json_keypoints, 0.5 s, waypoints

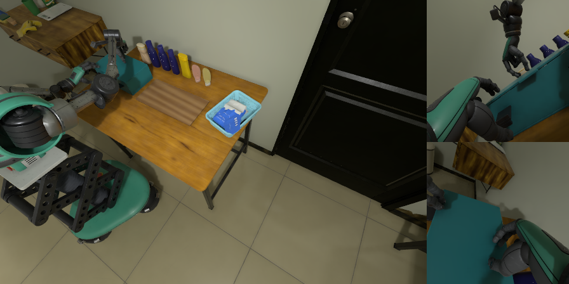R 670 87 829, 2 2 -100, 59 81 3, 30, tips 14 25 125, 24 70 126, 6 69 125, -10 40 66, -21 39 60. L 525 194 792, 79 -7 -61, -61 7 -79, 80, tips 15 1 124, 24 -94 125, 7 -94 125, -10 -40 66, -21 -39 60. Base. Camera 47 -903 1528, 43 30 -86, 47 -88 -7
{"right": {"points": [668.0, 84.4, 948.6, 655.6, 66.8, 828.0, 684.7, 106.9, 829.3], "thumb": [14.4, 25.1, 124.8], "index": [23.7, 69.8, 125.8], "middle": [6.0, 69.5, 125.4], "ring": [-10.0, 40.3, 66.2], "little": [-21.5, 39.3, 59.8]}, "left": {"points": [430.7, 202.7, 866.0, 494.6, 197.9, 752.8, 555.6, 190.9, 831.8], "thumb": [15.0, 0.9, 124.3], "index": [23.9, -94.0, 125.4], "middle": [6.8, -94.2, 125.3], "ring": [-9.9, -40.0, 65.9], "little": [-20.8, -38.9, 59.6]}, "base": [0.0, 0.0, 0.000]}

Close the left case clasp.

{"right": {"points": [668.1, 83.3, 937.5, 654.0, 64.2, 816.8, 686.0, 108.2, 818.4], "thumb": [18.4, 20.1, 125.3], "index": [23.7, 69.7, 125.8], "middle": [6.0, 69.8, 125.5], "ring": [-10.4, 40.3, 65.5], "little": [-21.0, 38.9, 59.2]}, "left": {"points": [445.1, 203.0, 869.0, 508.3, 197.5, 755.6, 569.6, 190.9, 833.9], "thumb": [15.1, 0.9, 124.3], "index": [23.9, -94.2, 125.3], "middle": [6.8, -94.4, 125.3], "ring": [-10.1, -39.9, 66.5], "little": [-21.3, -39.0, 59.9]}, "base": [0.0, -0.1, 0.000]}
